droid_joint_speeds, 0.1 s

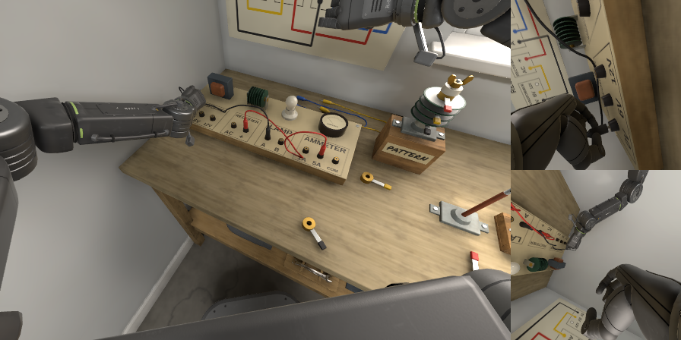R joints 128 73 -110 115 101 -30 -69, 558 -234 325, 91 -2 -41, 2 100 0, 14, tips 14 21 91, 14 58 91, 5 37 62, -8 34 56, -18 33 50. L joints 94 23 -121 81 8 -44 44, 718 117 63, 74 48 -48, -58 81 -9, 1, tips 12 -29 90, 15 -49 92, 5 -37 53, -8 -36 47, -18 -35 43. Torso joints 622. Base. Camera 124 -12 483, 58 -9 -81, -15 -99 0

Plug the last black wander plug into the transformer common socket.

[0.00, 0.00, 0.00, 0.00, 0.00, 0.00, 0.00, 0.82, 0.000, 0.000, 0.000, 0.000, 0.000, 0.000, 0.000, 0.000, 0.000, 0.000, 0.000, 0.000, 0.000, 0.000, 0.000, 0.00, 0.00, 0.00, 0.00, 0.00, 0.00, 0.00, 1.00, 0.000, 0.000, 0.000, 0.000, 0.000, 0.000, 0.000, 0.000, 0.000, 0.000, 0.000, 0.000, 0.000, 0.000, 0.000, 0.000, 0.000, 0.000, 0.00]
